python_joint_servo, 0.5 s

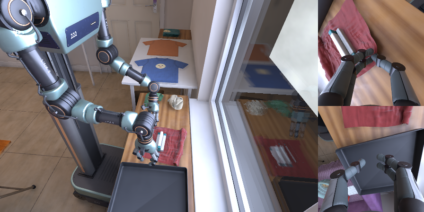R joints 2 -4 88 -4 -90 1, 425 -213 133, 0 0 -100, 100 -2 0, 26, tips 0 -22 145, 12 21 147, -12 21 147. L joints -4 -4 68 31 -62 -56, 366 80 32, 8 -52 -85, -74 54 -40, 0, tips 0 9 145, 12 -2 146, -12 -1 147. Torso joints 889. Base. Camera 581 -634 846, -18 73 -66, 97 24 1
right.servo_j([0.029, -0.064, 1.536, -0.062, -1.568, 0.025])
right.gripper.move(0.026)
right.move_thumb(0.000, -0.022, 0.145)
right.move_index(0.012, 0.021, 0.147)
right.move_middle(-0.012, 0.021, 0.147)
left.servo_j([-0.075, -0.077, 1.188, 0.542, -1.089, -0.974])
left.gripper.move(0.000)
left.move_thumb(0.000, 0.009, 0.145)
left.move_index(0.012, -0.002, 0.146)
left.move_middle(-0.012, -0.001, 0.147)
torso.move(0.889)
base.move(0.000, 0.000, 0.000)

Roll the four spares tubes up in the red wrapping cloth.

right.servo_j([0.030, -0.062, 1.534, -0.059, -1.566, 0.025])
right.move_thumb(0.000, -0.022, 0.146)
left.servo_j([-0.028, -0.141, 1.127, 0.471, -1.081, -0.988])
left.move_thumb(0.000, -0.011, 0.134)
left.move_index(0.012, 0.013, 0.138)
left.move_middle(-0.012, 0.016, 0.137)
base.move(-0.005, 0.017, 0.042)
